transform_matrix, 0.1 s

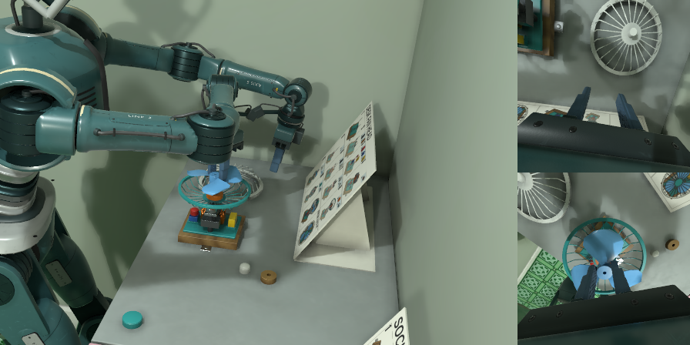R 406 83 167, 0 0 -100, 65 -76 0, 27. L 577 241 112, -16 6 -98, 33 94 0, 47. Base. Camera 273 -1269 882, 15 87 -46, 99 -13 8
right matrix: 0.761 0.649 0.000 0.406 0.649 -0.761 -0.004 0.083 -0.002 0.003 -1.000 0.167; gripper: 0.027
left matrix: -0.929 0.332 -0.164 0.577 0.327 0.943 0.057 0.241 0.174 -0.001 -0.985 0.112; gripper: 0.047
base: 0.000 0.000 0.000

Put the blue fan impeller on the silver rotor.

right matrix: 0.761 0.648 -0.004 0.406 0.648 -0.761 0.003 0.083 -0.001 -0.005 -1.000 0.162; gripper: 0.000
